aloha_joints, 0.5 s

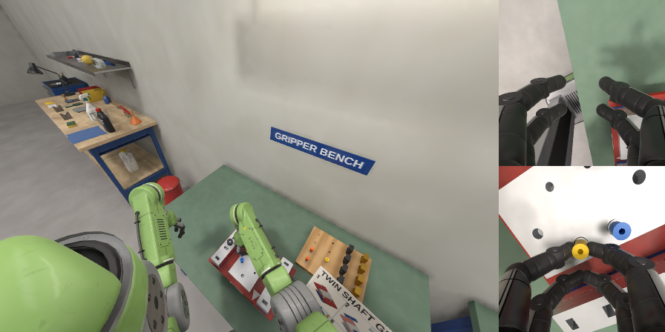R joints -46 23 22 51 137 122 48, 434 157 118, -3 -6 -100, -71 71 -2, 8, tips 19 -13 145, 18 11 145, -18 6 145, -18 -3 146. L joints 45 -35 82 67 118 150 -137, 327 443 241, 0 0 -100, 87 -50 0, 35, tips 18 26 146, 18 -25 146, -18 -26 147, -18 26 147. Torso joints 845. Base. Camera 115 32 901, 72 25 -64, 33 -94 0
[0.782, -0.610, 1.428, 1.167, 2.057, 2.622, -2.388, 0.28, 0.018, 0.026, 0.146, 0.018, -0.025, 0.146, -0.018, -0.026, 0.147, -0.018, 0.026, 0.147, -0.797, 0.395, 0.378, 0.883, 2.383, 2.136, 0.841, 0.06, 0.019, -0.013, 0.145, 0.018, 0.011, 0.145, -0.018, 0.006, 0.145, -0.018, -0.003, 0.146, 0.845, 0.000, 0.000, 0.000]

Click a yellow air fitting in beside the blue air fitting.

[0.783, -0.608, 1.424, 1.168, 2.060, 2.619, -2.386, 0.28, 0.018, 0.026, 0.146, 0.018, -0.025, 0.146, -0.018, -0.026, 0.146, -0.018, 0.027, 0.147, -0.798, 0.402, 0.376, 0.879, 2.383, 2.137, 0.842, 0.08, 0.019, -0.014, 0.145, 0.018, 0.013, 0.146, -0.018, 0.008, 0.146, -0.018, -0.004, 0.146, 0.845, 0.000, 0.000, -0.001]
